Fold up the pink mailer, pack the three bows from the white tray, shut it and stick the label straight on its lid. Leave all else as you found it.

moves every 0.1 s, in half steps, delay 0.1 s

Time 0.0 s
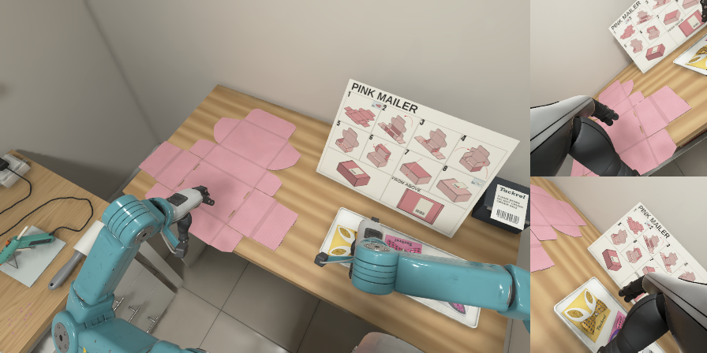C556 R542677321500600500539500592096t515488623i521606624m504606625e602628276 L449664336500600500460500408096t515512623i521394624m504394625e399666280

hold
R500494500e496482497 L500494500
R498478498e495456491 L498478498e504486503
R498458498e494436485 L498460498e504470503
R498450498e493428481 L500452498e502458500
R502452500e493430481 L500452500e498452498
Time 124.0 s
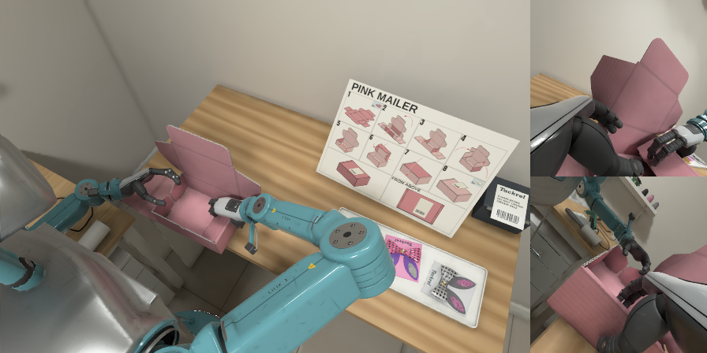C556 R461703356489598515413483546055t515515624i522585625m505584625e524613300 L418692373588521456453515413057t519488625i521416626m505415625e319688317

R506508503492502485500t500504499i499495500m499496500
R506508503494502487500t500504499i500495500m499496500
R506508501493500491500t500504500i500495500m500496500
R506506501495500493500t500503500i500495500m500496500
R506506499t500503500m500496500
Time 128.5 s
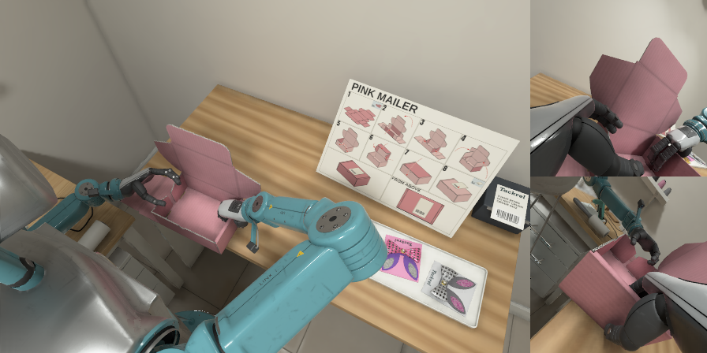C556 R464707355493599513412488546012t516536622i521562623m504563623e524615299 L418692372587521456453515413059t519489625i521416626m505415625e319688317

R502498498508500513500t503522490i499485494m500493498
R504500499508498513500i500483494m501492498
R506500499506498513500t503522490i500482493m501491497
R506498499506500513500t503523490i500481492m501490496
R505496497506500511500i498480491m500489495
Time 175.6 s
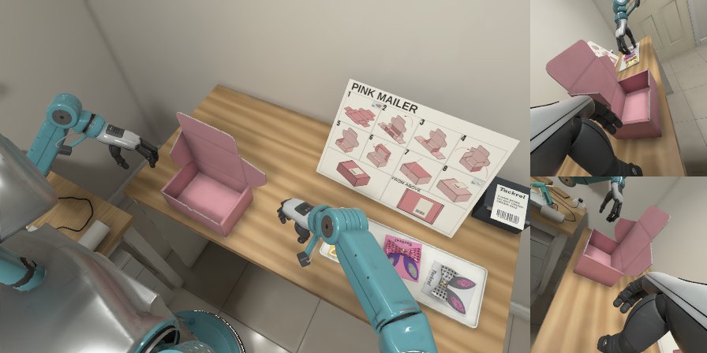C556 R509681336493600500439496579049t515515625i521579625m504579625e538619249 L398677388503600494400503499062t515492625i521415626m504415626e324671362

R563500472499468492500 L487500553509524506500
R556504477501472494500 L486500575506524503500
R550506482501478494500 L486500587502524500500e520462542
R530506489499488496500 L487502593500524500500e525456545
R511502496 L487500593500522500500
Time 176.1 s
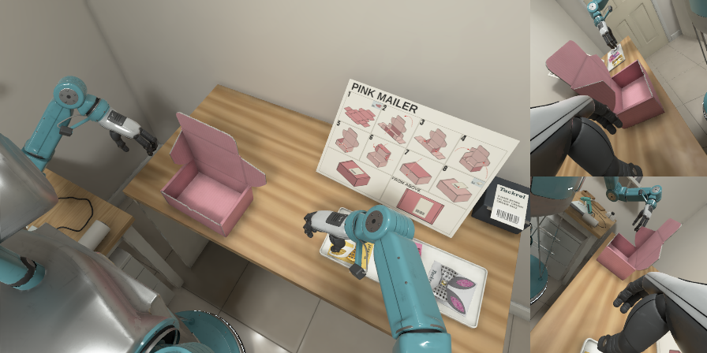C556 R524682329499600500422499562049t515515625i521579625m504579625e538620248 L394677405500600500402500521062t515492625i521415626m504415626e329663372

R502500500 L492500562502514500500
L496500522
hold
hold
hold
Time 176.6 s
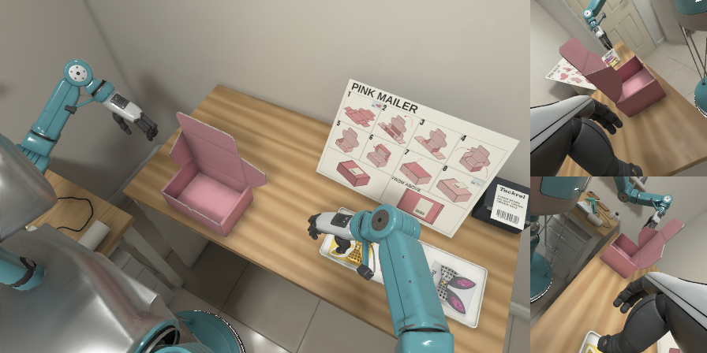C556 R525682329500600500421500562049t515515625i521579625m504579625e538620248 L393677416500600500404500529062t515492625i521415626m504415626e333660376

B499493505
B498481515
B497467525
B496456534
R502502498 B495447540
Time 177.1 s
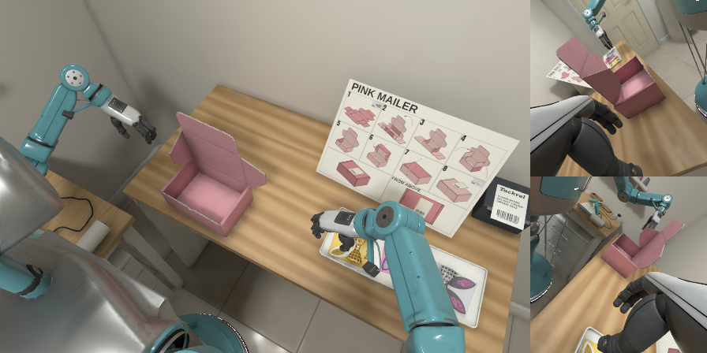C556 R528682330500600500419500558049t515515625i521579625m504579625e545620250 L392677411500600500403500525062t515492625i521415626m504415626e335660368

B495443544
L502500500 B495442544
B495446542
B496453537
B497464528
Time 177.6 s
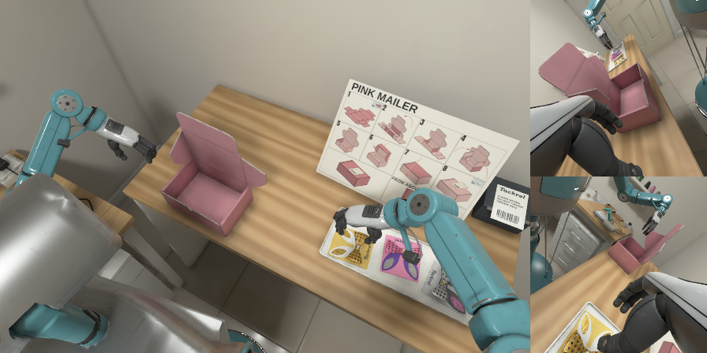C556 R545682334500600500410500543049t515515625i521579625m504579625e577620259 L396677390500600500400500507062t515492625i521415626m504415626e348660335

B497477518
B499491508
hold
hold
hold
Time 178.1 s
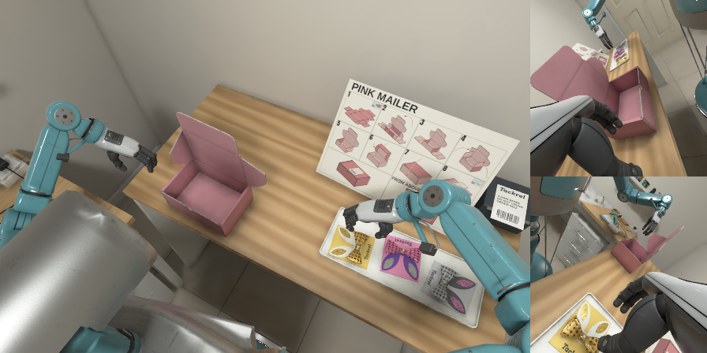C556 R548682336500600500408500539049t515515625i521579625m504579625e582620262 L397677385500600500400500502062t515492625i521415626m504415626e351660330

hold
hold
hold
R502546498
R503590496500502500500
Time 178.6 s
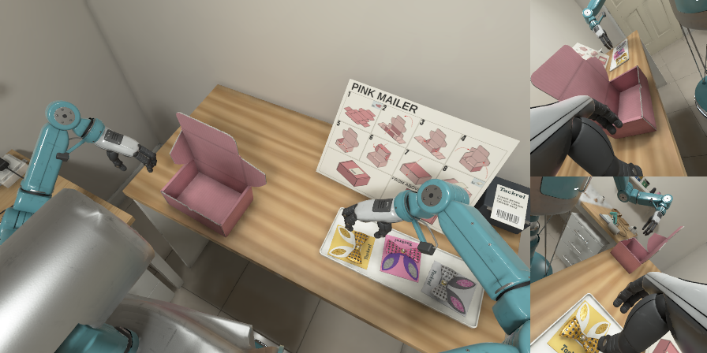C556 R548683336500600500408500539049t515515625i521579625m504579625e582621262 L397677385500600500400500503062t515492625i521415626m504415626e350660330

R503602496
R502590498
R500570498
R500550498e496510512
R502526498
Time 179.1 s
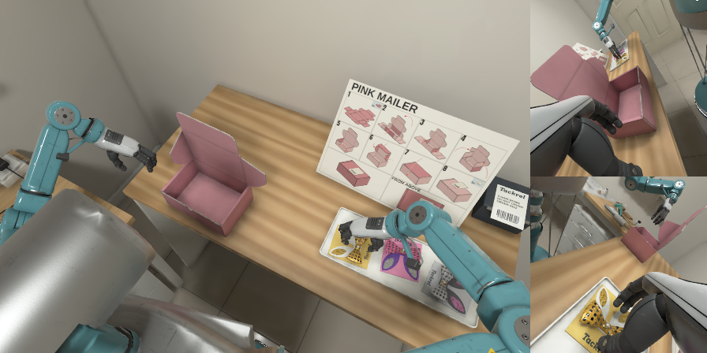C556 R548705336499600499408500540049t515515625i521579625m504579625e581627266 L397677385500600500400500503062t515492625i521415626m504415626e350660330

hold
hold
R500500500t500505500i500497500m500498501
Rt500507500i500495500m500495501
Ri500495500m500495500
Rt500506500i500495500m500494500
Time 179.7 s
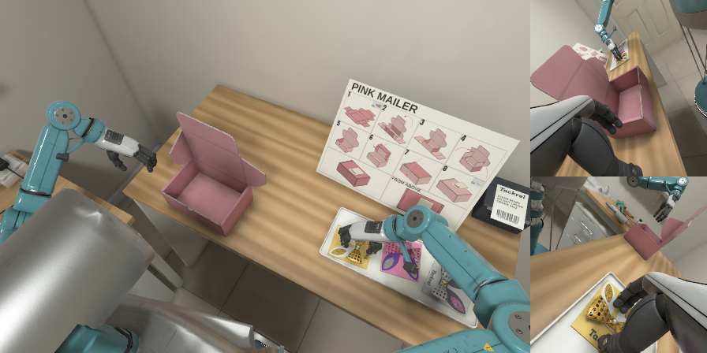C556 R549708335500600500408500540044t515518625i521577626m504577626e581628267 L397677385500600500400500503062t515492625i521415626m504415626e351659330

Rt500505500i500495500m500494500
Rt500505500i500495500m500495500
Rt500501500i500499500m500499500
Rt501506498i500497499m500498499
Rt501511497i500494498m500497498
Rt501514496i500492498m500495498
hold
Ri499492499
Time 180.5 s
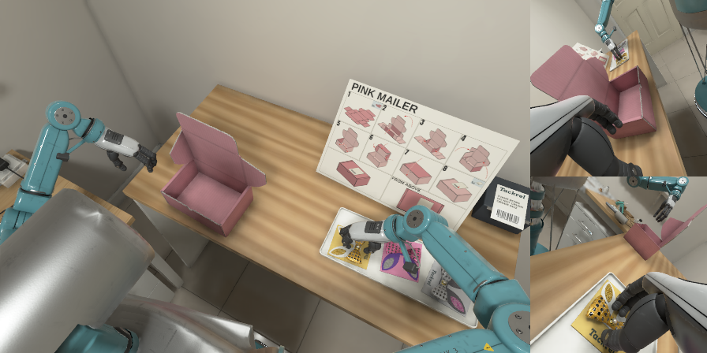C556 R548708335500600500408500540031t515525624i521571625m504571625e581628267 L397677385500600500400500503062t515492625i521415626m504415626e351660330

hold
Rm500495499
hold
R500496500
R500472500
R498446502
R481438503500502498500
R463444506
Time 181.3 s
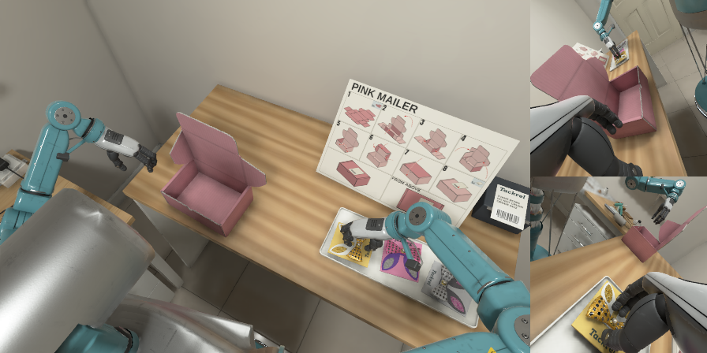C556 R548702335500600500408500540031t515525624i521571626m504571625e581626265 L397677385500600500400500503062t515492625i521415626m504415626e351660330

R435456512500504500500
R413464514500506502500e494480527
R400470516500506502500e489476541
R396472518500506500500e486476548
R394472517500506500500e481474554
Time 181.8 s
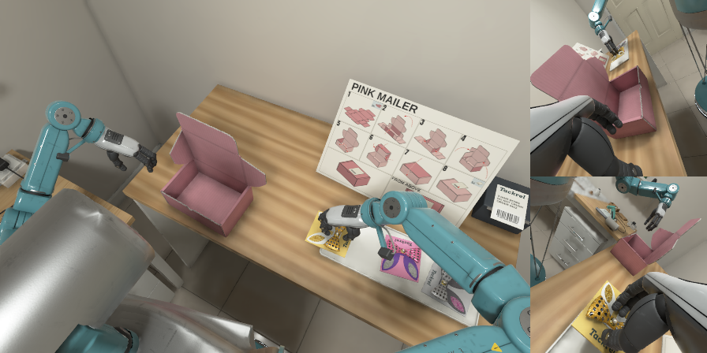C556 R527690339500600500410500544031t515525624i521571626m504571625e580619272 L397677385500600500400500503062t515492625i521415626m504415626e350660330

R394472515502508502500e474468559
R394472515502508502500e467466566
R396474516500506500500
R396472520500506500500
R397474522500506502500
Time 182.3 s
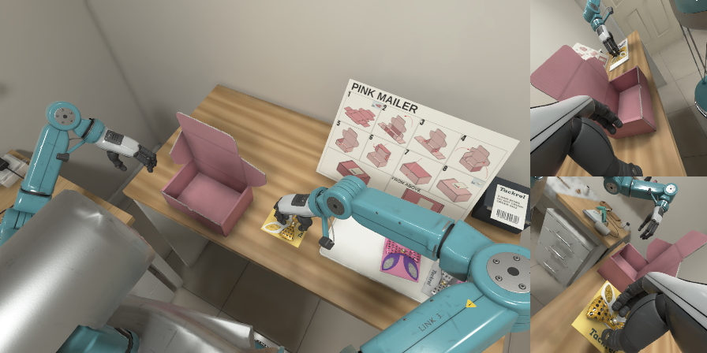C556 R499683344501600500413501549031t515525624i521571626m504571625e570610290 L397677385500600500400500503062t515492625i521415626m504415626e350660330

R400482530500506502500e433468574
R404490541
R407498552
R409506558
R413508563e415512561
